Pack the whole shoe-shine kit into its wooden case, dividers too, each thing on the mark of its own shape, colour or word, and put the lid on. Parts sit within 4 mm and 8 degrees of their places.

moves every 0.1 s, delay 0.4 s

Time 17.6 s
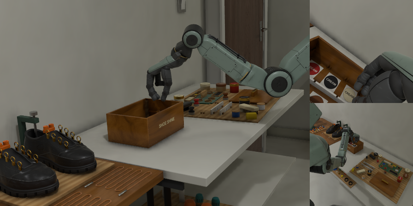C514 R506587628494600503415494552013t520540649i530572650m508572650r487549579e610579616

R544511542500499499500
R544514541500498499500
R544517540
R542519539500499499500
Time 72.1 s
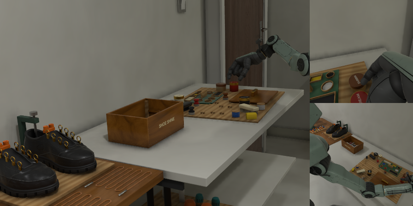C514 R602602775447574459442504582037t519517649i519595650m508553590r487548580e669576693

R500513500
R500512500
R500510500
R500506500
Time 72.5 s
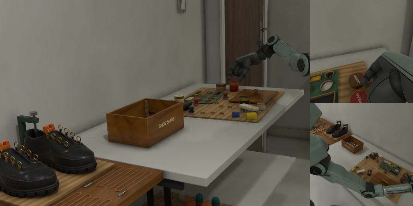C514 R602603775447574459443504582037t519517649i519595650m508553590r487548580e669577693

R500503500
hold
hold
hold
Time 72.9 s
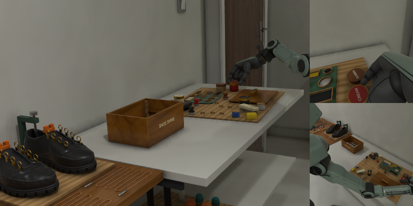C514 R602608775447574459443504582037t519517649i519595650m508553590r487548580e669577692

Rt500504500i500496500
Rt500505500i500495500
Ri500495500
Rt500505500i500495500
Rt500505500i500495500
Ri500495500
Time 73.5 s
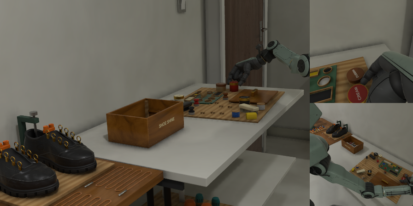C514 R602609775447574459443504582037t519518649i519594650m508553590r487548580e669577692

Rt500501500i500498500
Rt501507498i501492498m500500498r500500498
Rt501514497i502486497m500499496r500500496
Rt502519496i503482496
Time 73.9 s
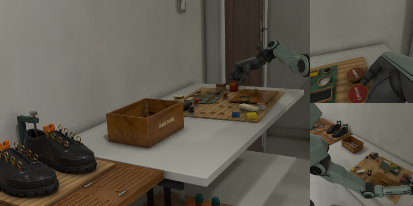C514 R602609775447574459443504582028t519524649i519588650m508553590r487548580e669577692

R500497500m500500496r500500496
R500492499m500500496r500500497
R496487493i502482496m500500496r500500497
R488483483500501500500m500500496r500501497
R480480472
R473481461500501500500m500500496r500501497
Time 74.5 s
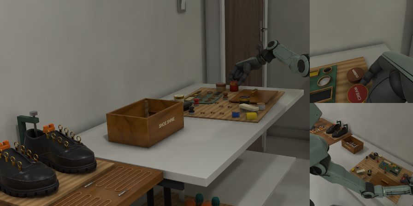C514 R602609775447574459443504582025t519525649i520586650m508552585r487548576e669577692

R468484455500502500500
R466486451499503500500m500500497r500501497
R465487450
R465488449500502501500m500501498r500501498
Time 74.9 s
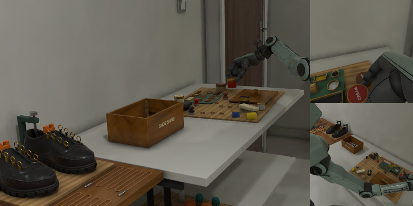C514 R597602768446574460444504583025t519525649i519586650m508552581r487549572e667582687

R465488450500502501500
R465489450499502500500
R465490450499502500500
R465491449500502500500
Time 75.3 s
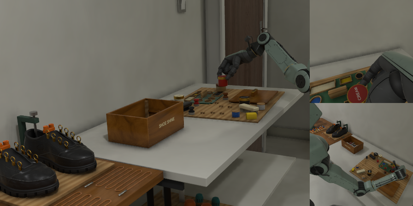C514 R581595748445575462447504585025t519525649i519586650m508552577r487550569e661591674

R464491449500502500500
R464491450499502501500
R465492450499502501500
R465492449500502500500
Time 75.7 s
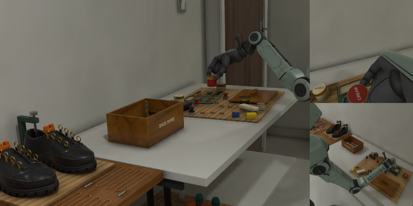C514 R565590726443574465451504587026t519525649i519586650m508553576r487551568e655597661

R465492449500502500500
R465493449500502500500
R465493450500503500500
R465493450500503501500
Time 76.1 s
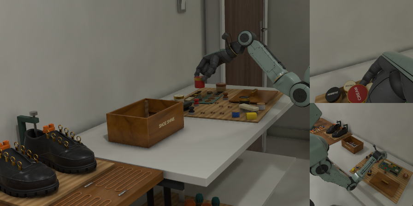C514 R549587704442574467454504589026t519525649i519586650m508553576r487551568e649599651

R465494449500502501500
R464494449500502500500
R464494449500502500500
R465495449500503500500
